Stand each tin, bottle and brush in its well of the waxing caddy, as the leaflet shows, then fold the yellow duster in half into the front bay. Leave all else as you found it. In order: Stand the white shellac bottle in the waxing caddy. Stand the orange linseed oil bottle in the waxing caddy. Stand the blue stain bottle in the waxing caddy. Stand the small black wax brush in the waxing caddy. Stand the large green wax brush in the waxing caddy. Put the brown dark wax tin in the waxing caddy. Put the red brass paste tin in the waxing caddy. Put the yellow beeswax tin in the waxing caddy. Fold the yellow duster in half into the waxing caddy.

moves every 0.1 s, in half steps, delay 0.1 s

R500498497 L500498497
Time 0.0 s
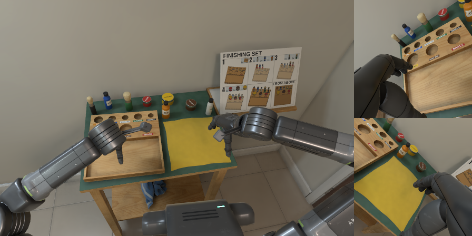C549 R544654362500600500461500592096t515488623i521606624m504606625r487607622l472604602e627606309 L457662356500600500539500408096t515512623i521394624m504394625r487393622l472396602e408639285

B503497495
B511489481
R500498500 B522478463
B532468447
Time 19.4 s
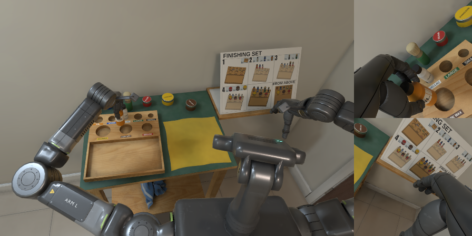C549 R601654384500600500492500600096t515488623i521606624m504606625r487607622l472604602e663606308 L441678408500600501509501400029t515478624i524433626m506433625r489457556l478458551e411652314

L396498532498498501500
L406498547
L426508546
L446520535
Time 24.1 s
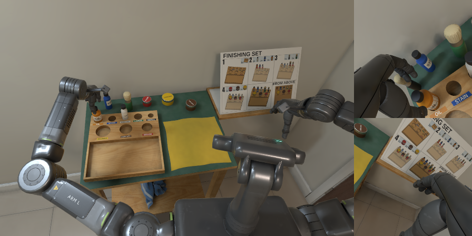C549 R600654384500600500492500600096t515488623i521606624m504606625r487607622l472604602e663606308 L419678422501600501511501401056t515489625i524418626m506418625r490459562l478460556e415652323

L532488551500492500500l501501504
L525496555500490500500
L515500568501488502500r500500501
L505502577501488502500
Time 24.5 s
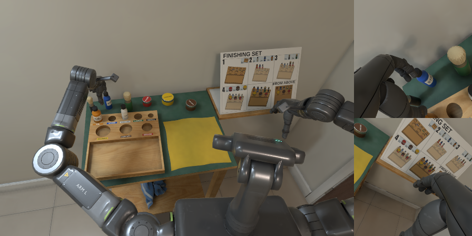C549 R601654384500600500492500600096t515488623i521606624m504606625r487607622l472604602e663606308 L424677434501600500518500402055t515489625i524418626m507418625r490460566l479461560e422649335

L497504565500490503500
L492502540
L491498518501496502500
L495496504
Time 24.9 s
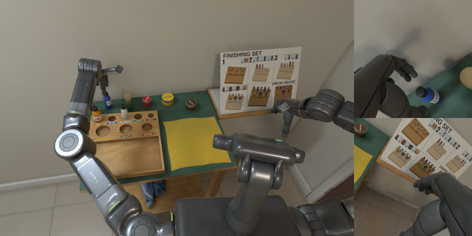C549 R601654384500600500492500600096t515488623i521606624m504606625r487607622l472604602e663606308 L423678445500600500523500403055t515488625i524418626m507418625r490460566l479461560e431648344

hold
hold
hold
hold
L501514502t500496500i500505500m500505500
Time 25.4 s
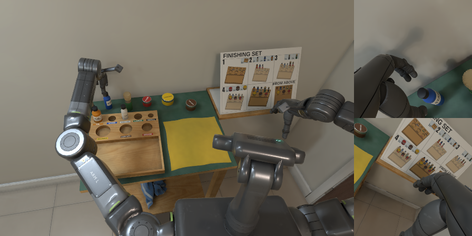C549 R601654384500600500492500600096t515488623i521606624m504606625r487607622l472604602e663606308 L423678445500600500523500403055t515488625i524418626m507418625r490460566l479461560e431648344

L501530504
L501548504t500495500i500505500m500505500
L501554502t500496500i500506500m500505500
L500552497t500496500i500506500m500505500
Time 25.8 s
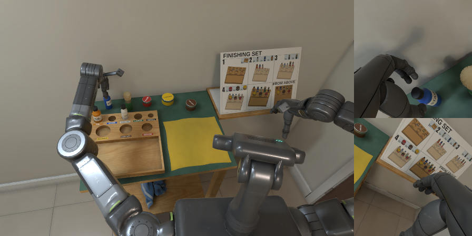C549 R601654385500600500492500600096t515488623i521606624m504606625r487607622l472604602e663606308 L423689446500600500523500403042t515483625i524426626m507426625r490460566l479461560e431652345

L500540497t500496500i500506500m500505500e496512498
L500520497t500495500i500506500m500505500
Lt500495500i500506500m500505500
L500500497t500495500i500507500m500505500
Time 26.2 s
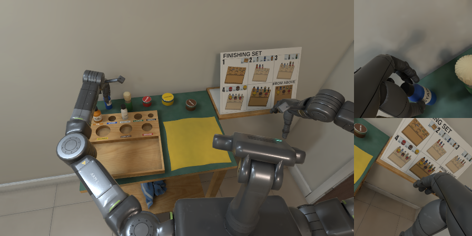C549 R601654384500600500492500600096t515488623i521606624m504606625r487607622l472604602e663606308 L423693446500600500523500403031t515478625i524433626m507431625r490460566l479461560e430654344

Lt500494500i500507500m500505500
Lt500499500i500501500m500506500
Lt500491498i499505498m500503499l500499499
Lt501483495i498508497m499505497r500500497l500500498
Lt501480494i498509497m499507496l501500497
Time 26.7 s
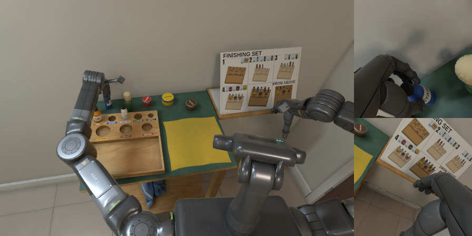C549 R601654384500600500492500600096t515488623i521606624m504606625r487607622l472604602e663606308 L423693446500600500523500403027t515477625i524436626m507434626r490460566l479461559e430654344

Lr500500497l501499497
Li499510497r500500497l501499497
Lr500500497
Lt502482495m500508497r500500497l500500498
